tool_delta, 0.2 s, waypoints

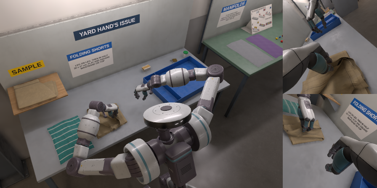R 26 1384 1245, 0 100 0, -92 0 39, 30, tips 21 33 153, 30 83 155, 6 84 154. L -201 1457 1099, 4 100 4, -72 6 -69, 0, tips 22 -51 154, 31 -66 155, 5 -62 154. Base. Camera 2328, 2 73 68, 100 -2 0

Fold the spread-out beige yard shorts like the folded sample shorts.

R500500500500500500501t500501500i500500500m500500500 L503498498500498500500t502476490i498517493m501506497 B500500500
